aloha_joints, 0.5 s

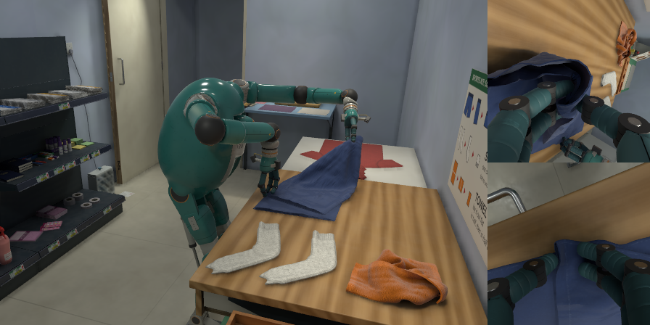R joints 70 85 -64 136 84 -78 -2, 329 -259 879, 0 3 -100, 32 95 2, 19, tips 0 -20 145, 12 16 147, -12 17 146. L joints 91 47 -59 73 -65 57 -42, 618 7 1039, 16 -75 -64, 12 -63 77, 0, tips 0 10 145, 12 -3 147, -12 -2 146. Torso joints 458. Base. Camera 616 -1621 1476, -26 91 -33, 96 28 3
[1.587, 0.828, -1.036, 1.271, -1.134, 1.002, -0.739, 0.00, 0.000, 0.010, 0.145, 0.012, -0.003, 0.147, -0.012, -0.002, 0.146, 1.213, 1.487, -1.111, 2.381, 1.460, -1.358, -0.040, 0.15, 0.000, -0.020, 0.145, 0.012, 0.016, 0.147, -0.012, 0.017, 0.146, 0.458, 0.000, 0.000, 0.000]

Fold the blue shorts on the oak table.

[1.587, 0.828, -1.036, 1.271, -1.134, 1.002, -0.739, 0.00, 0.000, -0.013, 0.132, 0.012, 0.017, 0.136, -0.012, 0.016, 0.136, 1.221, 1.463, -1.112, 2.376, 1.455, -1.369, -0.022, 0.03, 0.000, -0.012, 0.145, 0.012, 0.007, 0.147, -0.012, 0.009, 0.147, 0.458, 0.000, 0.000, 0.000]
